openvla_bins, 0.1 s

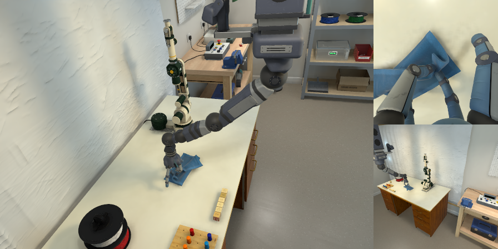R -70 281 1501, 10 81 57, -91 -16 38, 3, tips 0 -11 147, 94 0 143, 1 7 147, -103 0 138. Base. Camera 1894, -12 -81 -57

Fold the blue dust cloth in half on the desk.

127 129 127 129 132 131 0 128 128 128 128 128 128 128 128 128 128 128 128 128 128 128
